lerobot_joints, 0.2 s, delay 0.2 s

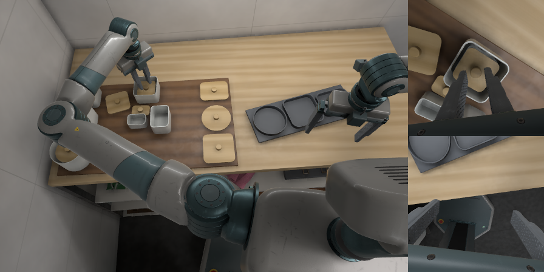R joints 99 24 -76 133 -72 97 -69, 382 -59 224, 0 0 -100, 0 -100 0, 128. L joints 75 77 -74 89 87 -92 67, 538 610 84, 0 0 -100, 82 -57 0, 31. Torso joints 696. Base. Camera -28 209 922, 42 13 -90, 22 -97 -4
{"right_j1.pos": 98.8, "right_j2.pos": 23.6, "right_j3.pos": -75.7, "right_j4.pos": 132.7, "right_j5.pos": -71.9, "right_j6.pos": 97.4, "right_j7.pos": -68.7, "right_grip.pos": 100, "left_j1.pos": 75.2, "left_j2.pos": 76.5, "left_j3.pos": -73.7, "left_j4.pos": 89.4, "left_j5.pos": 86.6, "left_j6.pos": -91.7, "left_j7.pos": 67.3, "left_grip.pos": 24, "t1.pos": 695.8, "forward.pos": 0.0, "left.pos": 0.0, "turn_left.pos": 0.0}

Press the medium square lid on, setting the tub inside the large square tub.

{"right_j1.pos": 98.9, "right_j2.pos": 23.6, "right_j3.pos": -75.7, "right_j4.pos": 132.7, "right_j5.pos": -71.9, "right_j6.pos": 97.4, "right_j7.pos": -68.7, "right_grip.pos": 100, "left_j1.pos": 77.0, "left_j2.pos": 80.4, "left_j3.pos": -71.5, "left_j4.pos": 87.5, "left_j5.pos": 87.7, "left_j6.pos": -95.4, "left_j7.pos": 67.8, "left_grip.pos": 24, "t1.pos": 695.8, "forward.pos": 0.0, "left.pos": 0.0, "turn_left.pos": 0.0}
